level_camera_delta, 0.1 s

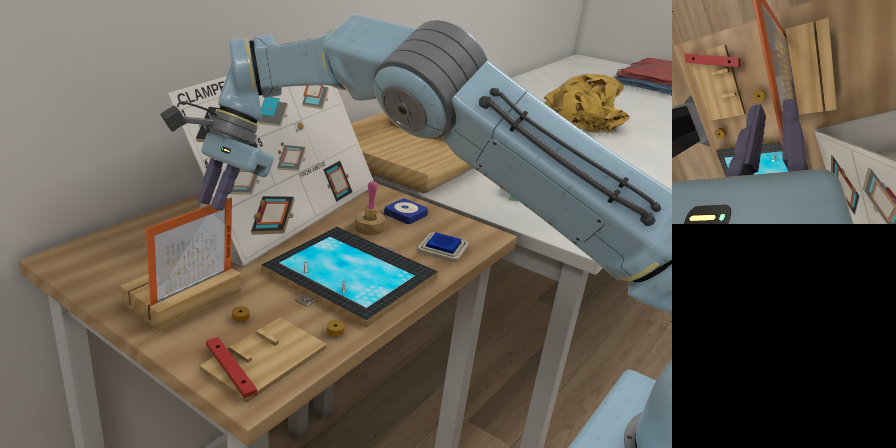R -162 415 865, -31 86 -40, -75 4 67, 19. Camera 1383, 2 46 89, 100 -5 0

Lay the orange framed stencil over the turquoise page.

R502513498500500500499
